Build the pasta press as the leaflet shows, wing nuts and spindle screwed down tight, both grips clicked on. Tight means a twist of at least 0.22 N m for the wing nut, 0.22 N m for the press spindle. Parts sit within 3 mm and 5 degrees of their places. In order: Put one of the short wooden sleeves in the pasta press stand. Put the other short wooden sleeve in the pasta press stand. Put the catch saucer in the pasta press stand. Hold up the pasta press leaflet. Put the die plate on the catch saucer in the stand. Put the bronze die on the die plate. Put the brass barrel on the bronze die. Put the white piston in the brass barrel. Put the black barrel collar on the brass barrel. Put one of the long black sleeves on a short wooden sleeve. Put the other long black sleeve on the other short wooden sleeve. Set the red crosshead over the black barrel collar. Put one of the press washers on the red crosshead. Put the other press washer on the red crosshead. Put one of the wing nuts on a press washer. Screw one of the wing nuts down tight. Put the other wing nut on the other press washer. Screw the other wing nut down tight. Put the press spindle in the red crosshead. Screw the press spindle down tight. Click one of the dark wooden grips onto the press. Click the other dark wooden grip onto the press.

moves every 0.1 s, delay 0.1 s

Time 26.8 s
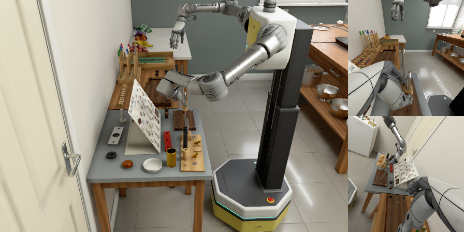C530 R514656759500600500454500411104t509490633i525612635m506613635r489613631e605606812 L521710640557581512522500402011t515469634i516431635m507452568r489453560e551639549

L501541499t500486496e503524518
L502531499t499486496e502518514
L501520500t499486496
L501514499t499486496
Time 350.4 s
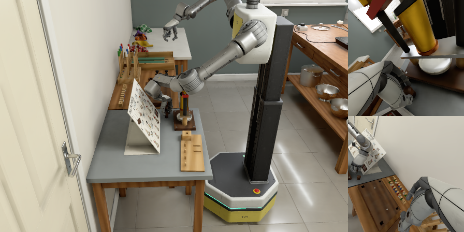C530 R498656781500600500411500455020t516526622i517576623m507547580r489543571e596580831 L494739668500600500439500421020t515469634i526432636m507433635r489457568e529651592

L503466500500501500500t501487497r500499497e493481489
L504456499500502500500t501486496i499507498r500499497e492475486
L505449499500502500500t501485496i499508498m499508497r500499497e492473486
L506445500500503499500t501483495i498509497m499509497r500499497e493473487
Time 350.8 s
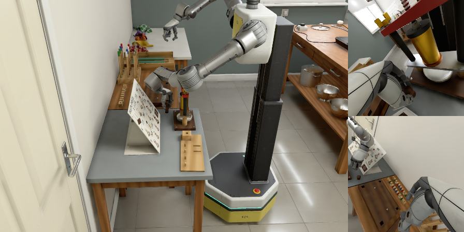C530 R498656781500600500411500455020t516526622i517576623m507547580r489543571e596580831 L494726668499600500438499421020t515469634i526433635m507433635r489456564e526644587

L506445500500503499500t501483495e492472490
L506444500500503499500t501483495r500499498e492471491
L505444500500503499500t501483495r500498499e492471493
L506445499500504499500t501483495e493473495
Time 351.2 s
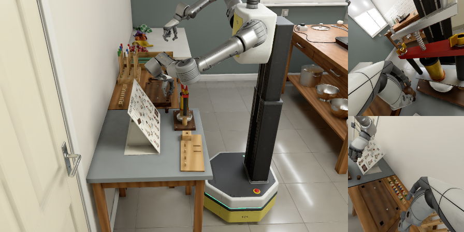C530 R498656781500600500411500455020t516526622i517576623m507547580r489543571e596580831 L496703669499600500435499424020t515469634i525433635m506433635r489455561e524632581

L506445499500504499500t501483495e494471495
L505445500500503499500t501483495e494470497
L506445500500503499500t501483495e494472499
L506445500500504499500t501483495e495472499
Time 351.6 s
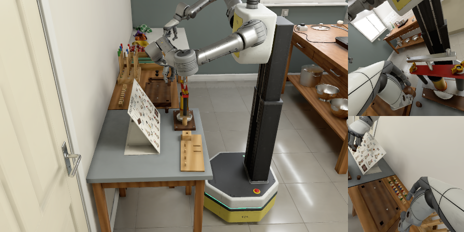C530 R498656780500600500411500455020t516526622i517576623m507547580r489543571e596580831 L498681669500600500431500427020t515469634i525433635m506433635r489453560e521620578

L514450501500504499500t501483495e496473499
L527458502500503499500t501483495
L539471503500502500500t501483495
L546486504500502500500t501483495
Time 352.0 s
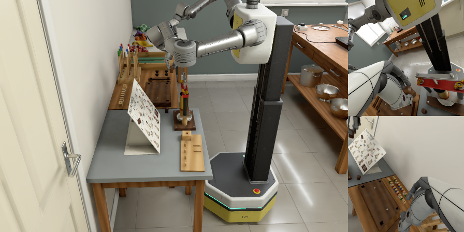C530 R498657781500600500411500455020t516526622i517576623m507547580r489543571e596580831 L504660670500600500428500431020t515469634i525433635m506433635r489453560e520609576

L541499504500502499500t501483495
L528509503t501483495
L514510501t501483495
L505506500t501483495
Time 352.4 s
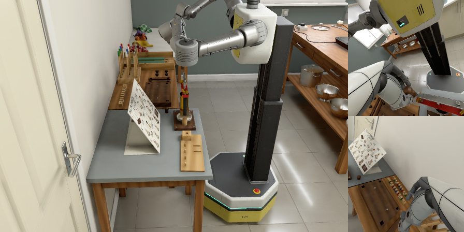C530 R498656780500600500411500455020t516526622i517576623m507547580r489543571e596580831 L520658671500600499426499432020t515469634i525433635m506433635r489453560e522608574

Lt500483495
Lt500483495
Lt500483495
L502501498501500500500t500483495
